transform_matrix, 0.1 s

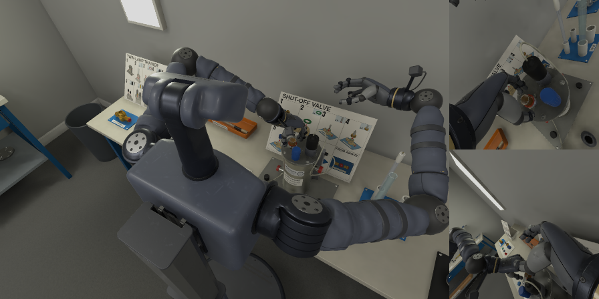R 562 -169 477, -47 84 -28, 87 49 0, 50, tips 15 14 124, 24 79 126, 6 80 125, -10 40 66, -21 39 60. L 488 -52 276, 0 0 -100, -84 54 0, 50, tips 15 -14 124, 24 -79 126, 6 -79 125, -10 -41 66, -21 -39 60. Base. Camera -184 -274 1034, 51 43 -75, 53 -84 -12
right matrix: -0.131 0.873 -0.469 0.562 0.244 0.487 0.839 -0.169 0.961 -0.004 -0.277 0.477; gripper: 0.050; thumb: 0.015 0.014 0.124; index: 0.024 0.079 0.126; middle: 0.006 0.080 0.125; ring: -0.010 0.040 0.066; little: -0.021 0.039 0.060
left matrix: -0.540 -0.841 0.000 0.488 -0.841 0.540 0.001 -0.052 -0.001 0.001 -1.000 0.276; gripper: 0.050; thumb: 0.015 -0.014 0.124; index: 0.024 -0.079 0.126; middle: 0.006 -0.079 0.125; ring: -0.010 -0.041 0.066; little: -0.021 -0.039 0.060
base: 0.000 0.000 0.000

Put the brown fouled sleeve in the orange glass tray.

right matrix: -0.131 0.874 -0.469 0.562 0.244 0.487 0.839 -0.169 0.961 -0.005 -0.277 0.476; thumb: 0.015 0.015 0.124; index: 0.024 0.080 0.126
left matrix: -0.540 -0.842 -0.002 0.488 -0.842 0.540 0.001 -0.052 0.000 0.002 -1.000 0.276; thumb: 0.015 -0.015 0.124; index: 0.024 -0.078 0.126; middle: 0.006 -0.078 0.125
